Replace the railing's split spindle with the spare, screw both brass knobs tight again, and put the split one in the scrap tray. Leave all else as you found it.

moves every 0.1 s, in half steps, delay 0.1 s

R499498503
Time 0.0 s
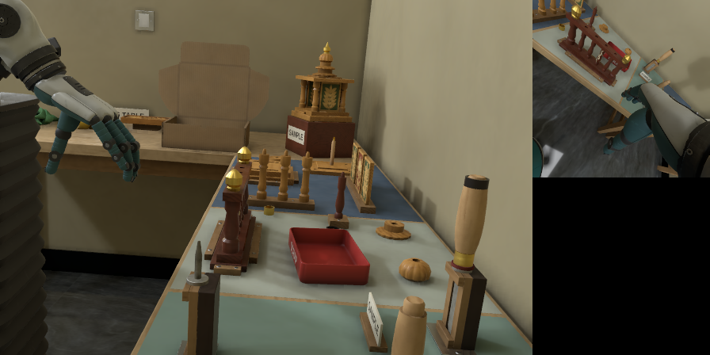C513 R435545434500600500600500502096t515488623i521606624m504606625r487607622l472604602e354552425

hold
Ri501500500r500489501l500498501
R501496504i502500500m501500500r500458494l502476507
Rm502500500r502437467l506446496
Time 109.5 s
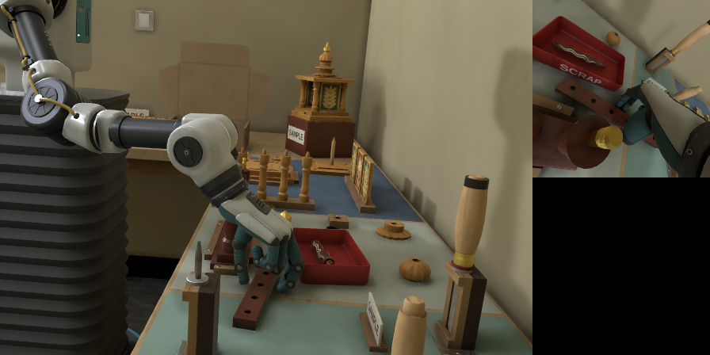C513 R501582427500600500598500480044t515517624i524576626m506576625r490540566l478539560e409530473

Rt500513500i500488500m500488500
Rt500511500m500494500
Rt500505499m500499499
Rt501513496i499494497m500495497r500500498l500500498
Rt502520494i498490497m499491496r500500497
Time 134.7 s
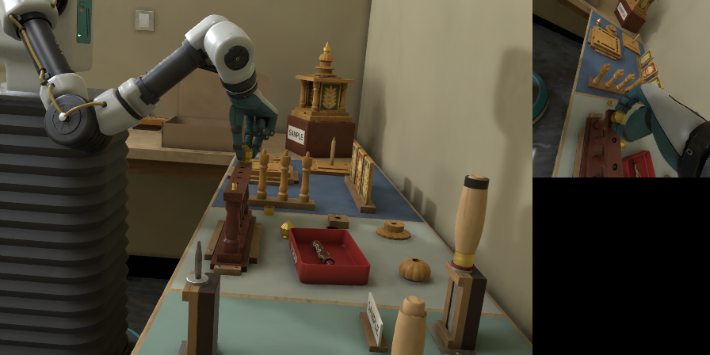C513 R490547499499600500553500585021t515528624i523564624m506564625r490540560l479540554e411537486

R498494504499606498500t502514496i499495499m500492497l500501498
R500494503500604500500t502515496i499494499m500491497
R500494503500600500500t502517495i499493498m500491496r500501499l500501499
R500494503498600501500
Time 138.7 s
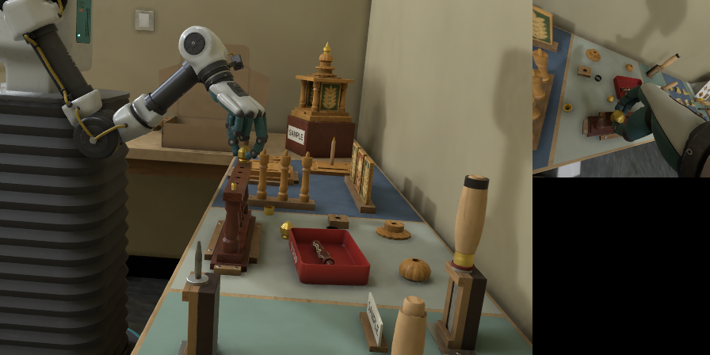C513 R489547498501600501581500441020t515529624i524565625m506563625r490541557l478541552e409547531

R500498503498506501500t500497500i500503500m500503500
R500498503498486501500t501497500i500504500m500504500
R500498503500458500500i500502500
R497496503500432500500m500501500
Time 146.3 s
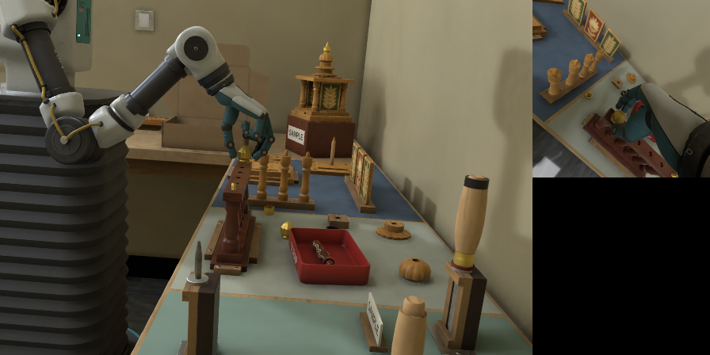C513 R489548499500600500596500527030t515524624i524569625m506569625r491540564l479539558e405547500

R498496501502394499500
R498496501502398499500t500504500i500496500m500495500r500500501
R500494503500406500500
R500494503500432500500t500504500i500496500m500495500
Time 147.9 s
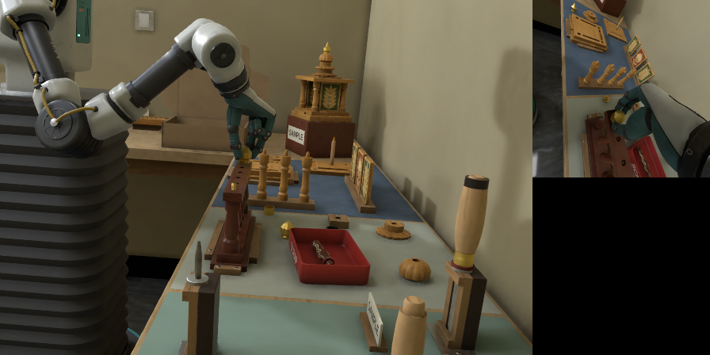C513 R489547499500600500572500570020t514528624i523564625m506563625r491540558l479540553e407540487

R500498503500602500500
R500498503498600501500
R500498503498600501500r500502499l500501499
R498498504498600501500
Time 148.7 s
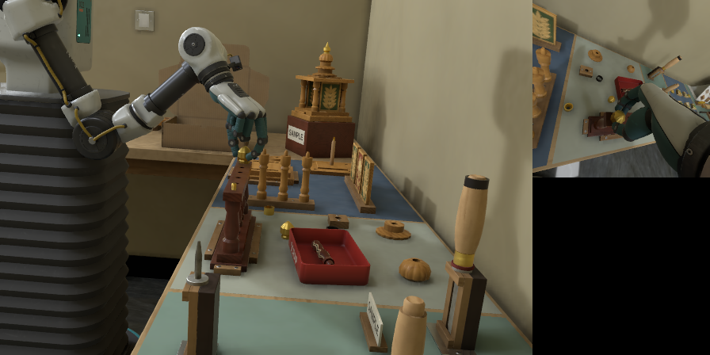C513 R489547498501600501582500443020t514528624i523564625m506563625r490543556l478541551e409547530

R500498503498512501500t500497500i500502500m500502500r500499500
R498498504498492501500t501496500i500504500m500504500
R497498503498462501500t501497500
R498496501498432501500
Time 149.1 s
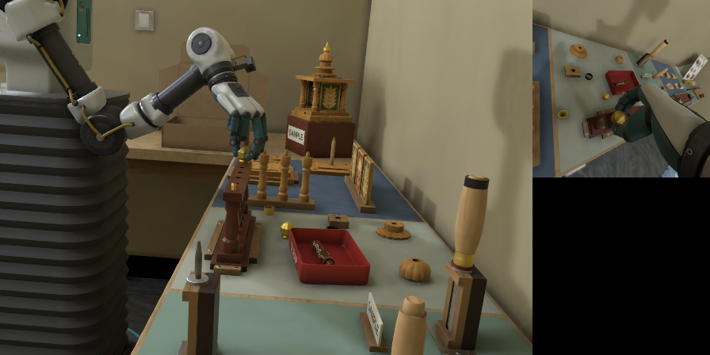C513 R489547499501600500573500432026t514525624i524566625m506566625r490542556l478541551e410546534

R498496501500410500500i500502500m500502500r500499502l500500503
R498496501500402500500r500499506l500499503
R497498503500398500500r500499505l501498506
R497496503500398500500l500499503
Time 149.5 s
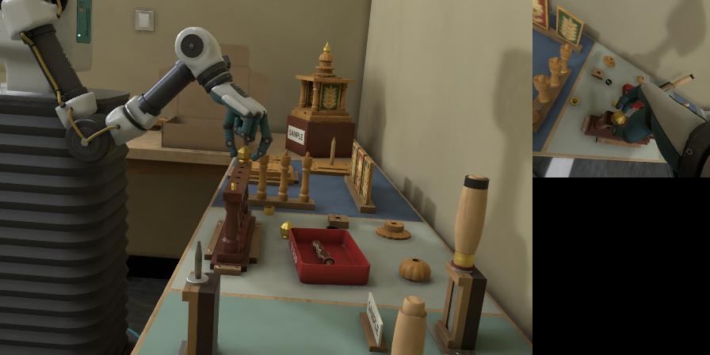C513 R490548499500600500598500480031t514523624i524569625m506569625r490541559l478541553e407549519

R498496504503400500500t501500500r500500502
R498494504503394500500r500500502l500500502
R500496503503386500500t500501500m500499500r500500504l501499504
R498496501502388499500t500505500i500496500m500495500
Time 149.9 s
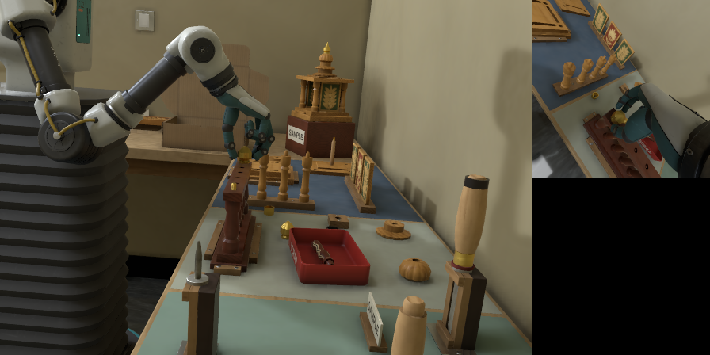C513 R489548499500600499587501548031t515523624i524570625m506570625r490540563l478540556e405544493

R498496501502396499500
R500494503502420499500t500504500i500496500m500495500
R500494503502450499500t500499500i500496500
R498494504500482500500t500506499i500498500m500498499l500500499
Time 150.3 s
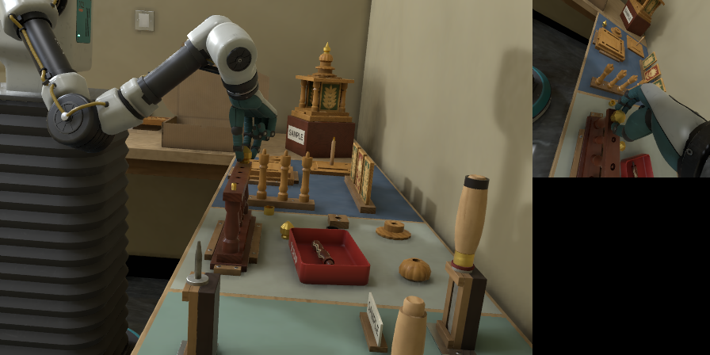C513 R489548499500600500536500593024t515527624i524566625m506565625r490540566l479539560e415535486

R497496503500504500500t501513497i499496499m500496498r500500497l500500497
R497496503500536500500t501518495i499495498m500494497l501500497
R497496503500566500500i499495498r500500497
R498496504500594500500t502517495i499492498m500492497r500500497l501501497
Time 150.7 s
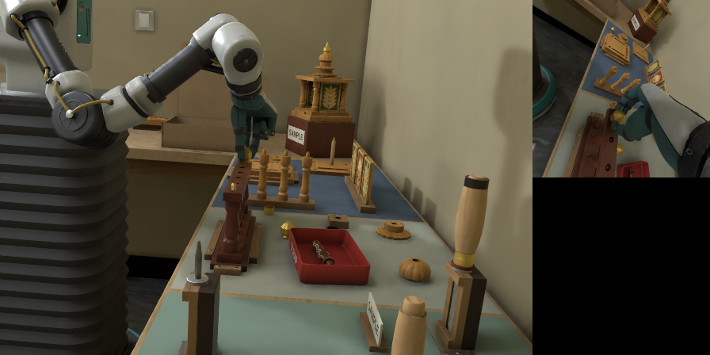C513 R489548498500600500536500593021t515528624i524564625m506563625r490540563l479539557e414535486

R498496504500610500500
R498496504500614500500r500500497l500500498
R500496503500610500500t503517495r500500497l500500498
R500496503500604500500
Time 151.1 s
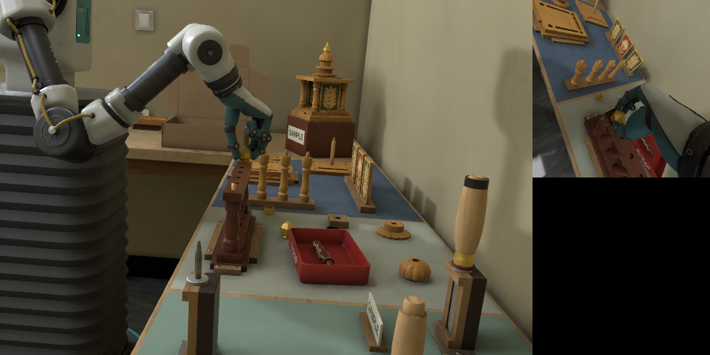C513 R489548498500600500587500549020t514529624i524564625m506563625r491540560l479540554e405544493

R500496503500602500500r499501498l500501498
R498496504499600498500
R498496504498600501500
R498496504498598501500t504517495r500501499l500501499
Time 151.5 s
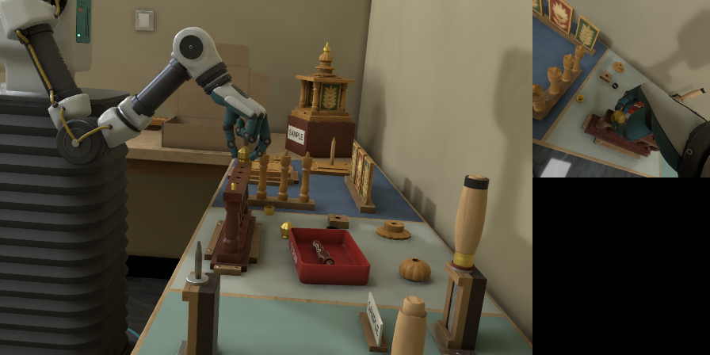C513 R489548498500600501599500489020t514528624i524564625m506563625r490541558l479540552e406549517

R500496503498582501500t502509498i499496499m500496499
R498496504497554500500t499500500i500499500m500499500r500499500l500499500
Rt500498500i500502500m500502500r500499501l500499501
R498496504498500501500t501496500i500504500m500504500
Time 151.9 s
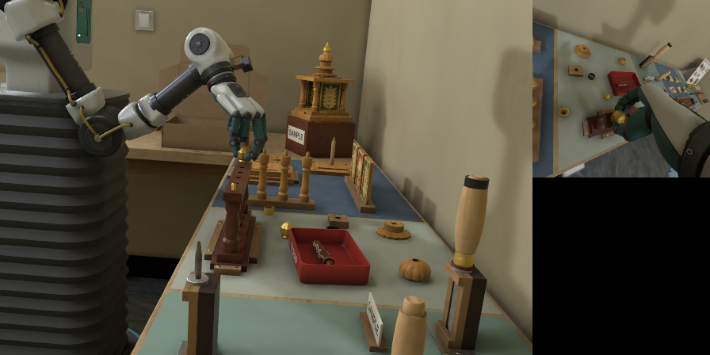C513 R489548498501600500574500432022t513527624i524564625m506564625r490541557l478541551e410546533

R500496503500474500500i500504500
R498496501500448500500
R497498500500424500500m500502500r500500502l501500501
R497496500500408500500i500501500
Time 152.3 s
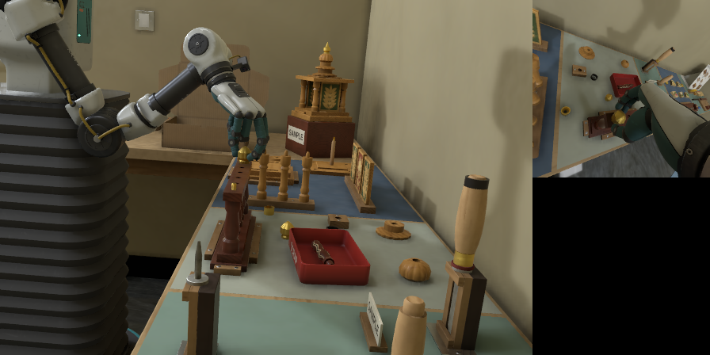C513 R490548499500600500583500444029t514524624i524569625m506568625r490541558l478540552e409547531

R498496501500402500500r500501504l501499505
R498496504500402500500m500501500r500500504
R498496504500400500500t501500500r500500504
R498496504500398500500l500500502
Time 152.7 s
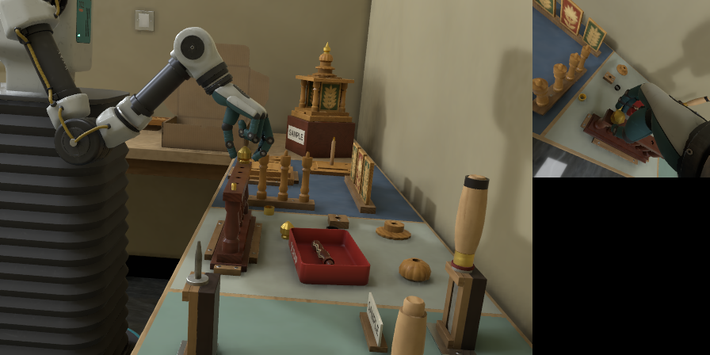C513 R490548498500600500600500505031t514524624i524569625m507569625r490541562l479539557e405548509

R498496501502396499500r500500502l500500502
R498496501503394500500r500500502
R498494501503396500500t500505500i500495500m500495500
R500494503503406500500
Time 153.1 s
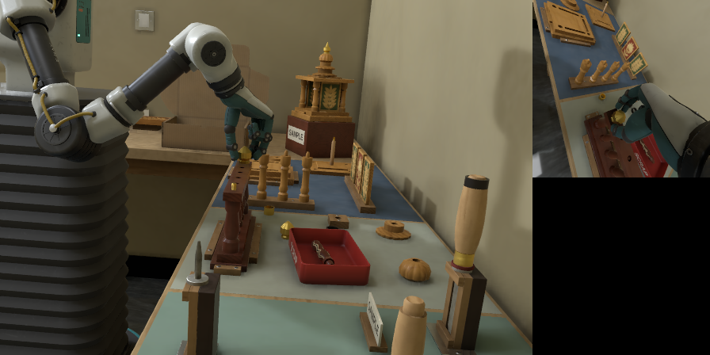C513 R489548499500600499571501570031t515524624i524570625m507570625r490541565l479539559e407541488

R500494503502424499500i500495500m500495500
R498496504502456499500i499499500m500500499
Rt500509498i499497499m500498499r500500498l500500499
Rt500515496i499494498m499495498r500500497l501500497
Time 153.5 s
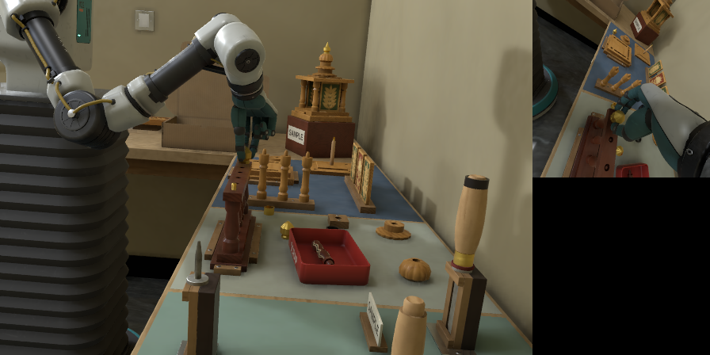C513 R489548499500600500528500596024t516526625i524565626m506565625r490541566l479539559e417534487

Rt501516495i499494498m499494498r500500497
R500496503t501510497i499496499m500496499r500500497l501501497
R500496503500522500500t501510497r500500497
R500496503498554501500t501511497r500500497l500500498
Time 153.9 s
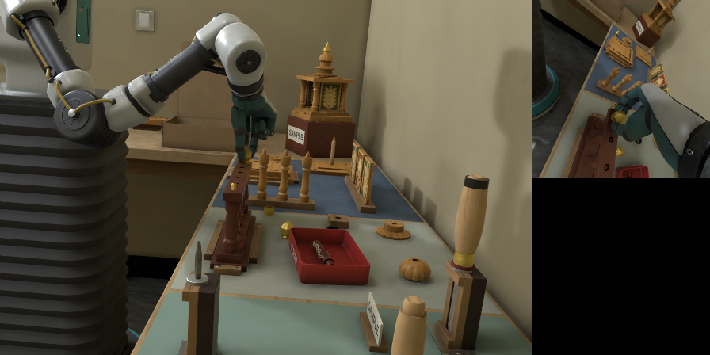C513 R489548498500600500525500597021t515528624i523564625m506564625r490541562l479539556e417534487

R497496503498582501500t501511498r500500497l500500498
R497496503500596500500l500500498
R500496503499604498500t501511497m500496498r500501497l500501498
R500496503499606498500i500495498l500501498
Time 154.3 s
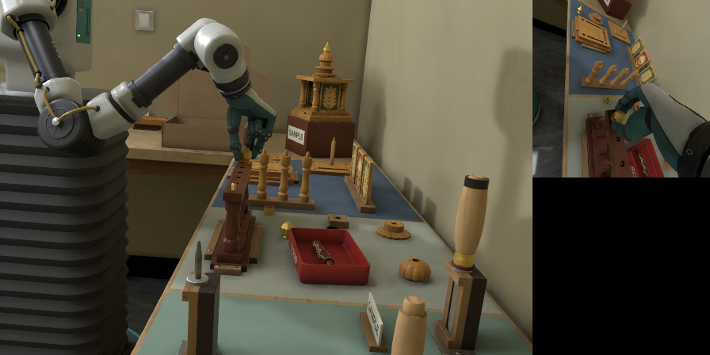C513 R489548499500600500568500573022t515528624i523564625m506564625r490541559l479540553e408540487

R500496503500604500500t501513496i499494498m500495498
R500496503500600500500t502515496i499493498m499494498r499501499l500501499
R500496503498600501500
R497496503498600501500t502516495i499492498m500492497r500501499
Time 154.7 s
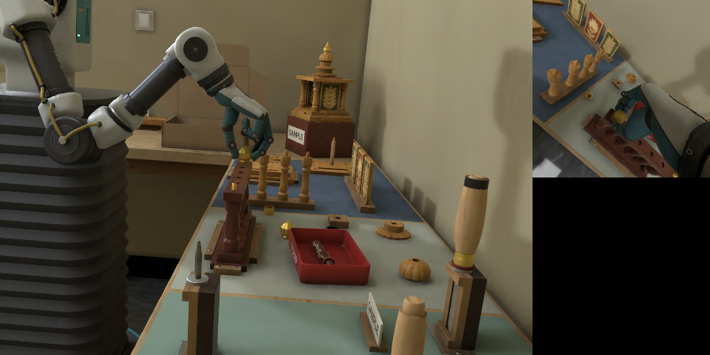C513 R490548499500600501599500510021t515528624i523564625m506564625r490542557l478541551e405548506

R497496503498598501500r500501499
R500496503498590501500
R500496503498572501500t501509498i499495499m499496499
R500496503498546501500t500501500i500499500m499500500
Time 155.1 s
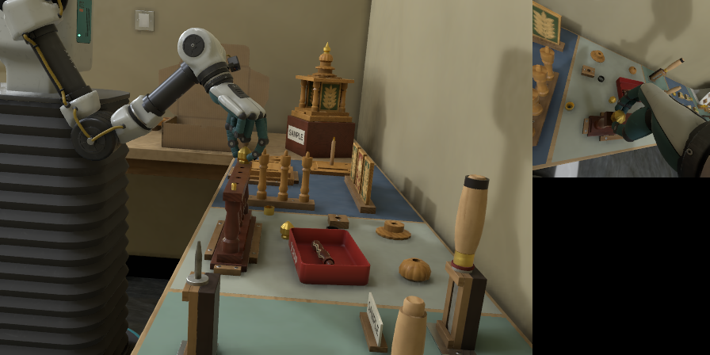C513 R489548499501600501584500446021t515528624i524564625m507564624r490543556l478542551e408548529

Rt500498500i500502500m500502500r500499500
R498496501498498501500t500497500i500504500m500504500
R497496503498472501500
R497498503498440501500
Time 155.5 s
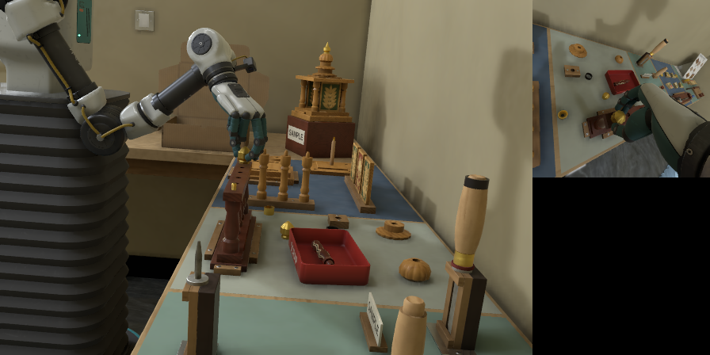C513 R490548499501600500572500431026t515525624i524566625m506567625r490542556l478542551e410546534

R498498501500414500500i500502500r500500503l500499501
R498496501500402500500t500499500m500501500r500499503l501498505
R498496501500400500500r500499507l500499504
R498496504500398500500l500499503
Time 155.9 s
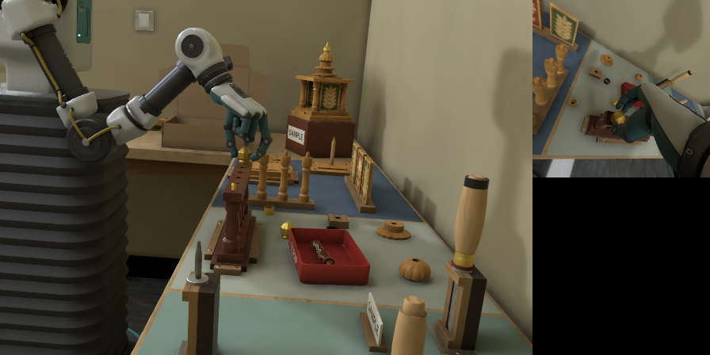C513 R489548498500600500597500475030t515524624i524569625m506569625r490541558l478540553e407549520

R498496504501400502500l500500502
R498496504501396502500r500500502
R498496504503390500500r500500502l500500502
R497496503503386500500t500504500i500495500m500496500r500500502l501499503
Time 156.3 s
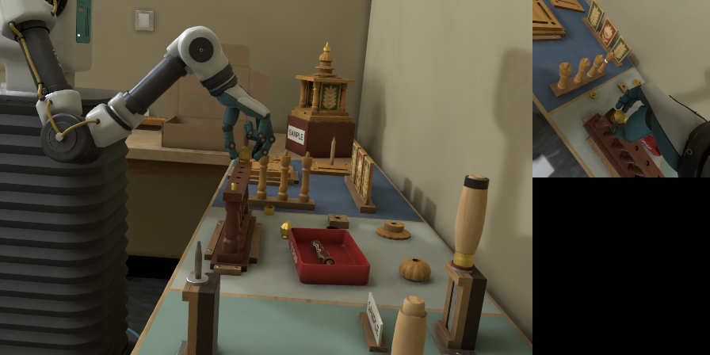C513 R489548499499600499590501543031t515524624i524570625m506569625r490541564l478540556e405545495

R498494501503392500500
R500494503502410499500t500504500i500495500m500496500
R500494503502442499500t500504500i500497500m500496500
R498496504502474499500t500505499i500498499m500499500
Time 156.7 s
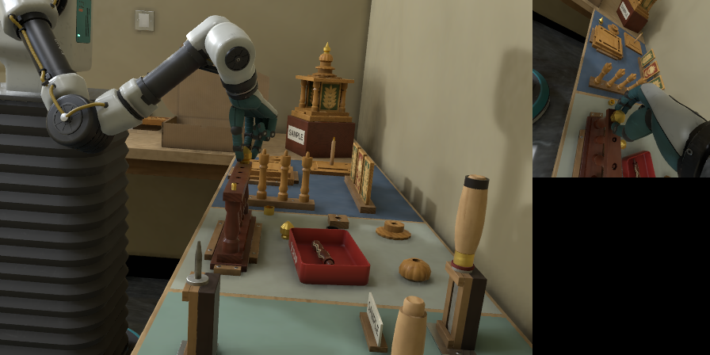C513 R489548498500600499538501592024t515527624i524565626m506565625r490541566l479539559e414536487

R497496503502498499500t500512497i499496499m500497499r500500497l500501498
R497496503500524500500t500518494i499493497m500494497l501500497
R498498501500558500500t500517495i499493498r500500497l501500497
R500496503500586500500t501517495i499491498m500492497r500500497l501500498
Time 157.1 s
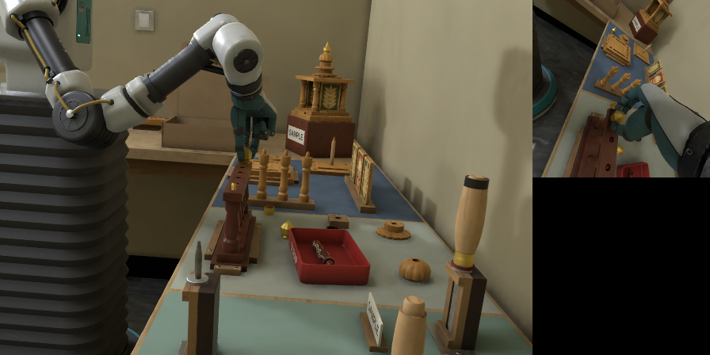C513 R489548498500600500533500594021t515528624i524564625m506564625r490541564l479539557e415535486

R498496504500606500500r500500497l500500498
R498496504500612500500t503516495r500500497l500500498
R500496503500608500500r500500497l500500498
R500496503500604500500
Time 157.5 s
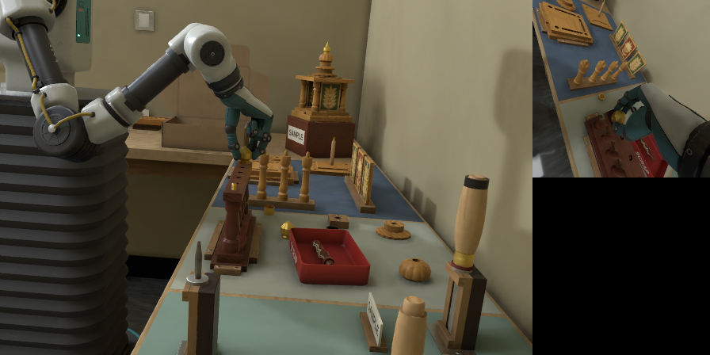C513 R489548499500600500585500553020t513529624i524563625m506564625r490540560l479539555e405543491

R500496503498602501500t504517495r500501498l500501498
R500496503498600501500
R498496501498600501500
R497496503498598501500r499501499l500501499
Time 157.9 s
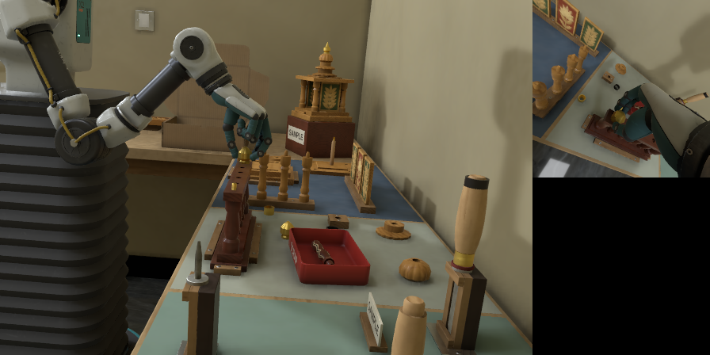C513 R489548499500600501599500485020t514528624i524563625m506564625r490541558l479540552e406549516

R498496504497586503500t502511497i499495498m500495498r500501499
R500496503497560503500t500503500i500499500m500499500r500499500l500500501
R500496503498530501500t500498500i500501500m500502500r500499501l500499501
R497496503500504500500t500497500i500504500m500503500
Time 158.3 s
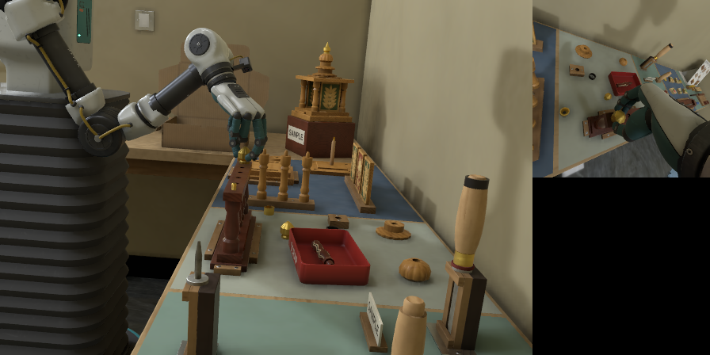C513 R489548499500600500574500433021t514528624i524563625m506565625r490542557l478541552e410546533

R497498503498482501500t501496500i500504500m500504500
R498498501498454501500i500503500m500503500
R500498503500430500500t501499500i500503500r500500502l501500502
R498496501500412500500r500498503l500500503
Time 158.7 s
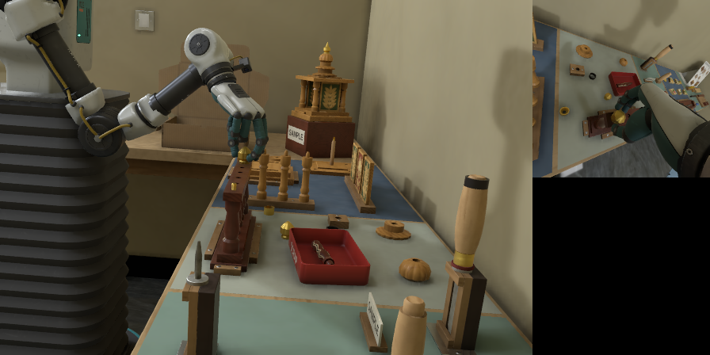C513 R489548499500600500580500441029t514524624i524567625m506569625r490541558l478540552e409547531

R498496501500404500500i499502500r500499505
R497496503500400500500r500500504
R498496504500400500500r500501503l500500502
R498496504502398499500r500501503
